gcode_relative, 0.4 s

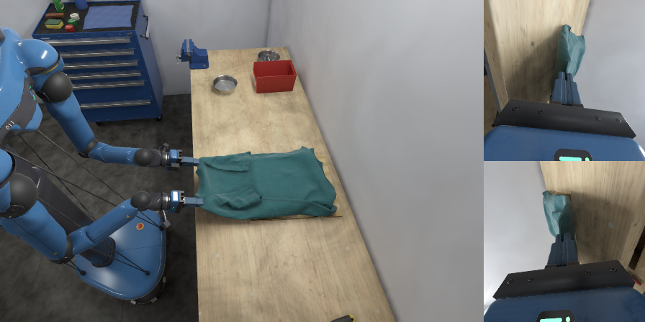R 531 -110 995, 94 3 -35, -35 -1 -94, 4. L 526 92 996, 94 2 -35, 35 1 94, 3. Base. Camera 601 -629 1991, 11 57 -81, 99 -14 3

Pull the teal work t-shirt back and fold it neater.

T1 G91 G1 X-4.0 Y0.0 Z-4.4 A0.2 B-0.6 C0.0 S0.0
T2 G91 G1 X-2.9 Y-0.1 Z-5.3 A-0.1 B-0.5 C0.0 S0.0
